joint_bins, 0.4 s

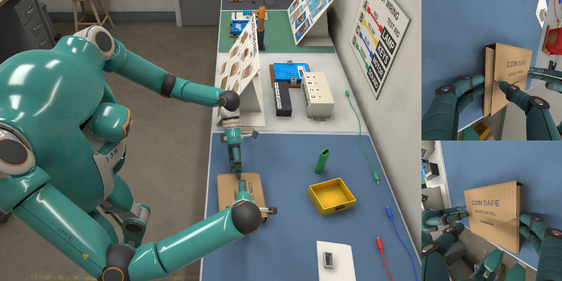R joints 52 27 -22 76 77 -88 115, 518 -61 71, -6 65 -76, 12 -75 -65, 97, tips 0 -57 146, 12 56 146, -12 57 146. L joints 36 32 -22 97 67 -73 138, 491 79 39, 20 -65 -73, 14 -72 68, 26, tips 0 22 146, 12 -21 146, -12 -21 147. Torso joints 481. Base. Camera 534 -596 881, -13 69 -72, 99 15 -3

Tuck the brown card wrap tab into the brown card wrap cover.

128 128 128 128 128 128 128 195 128 128 128 128 128 128 128 128 129 131 124 125 127 125 128 131 52 128 128 128 128 128 128 128 128 128 128 128 128 128
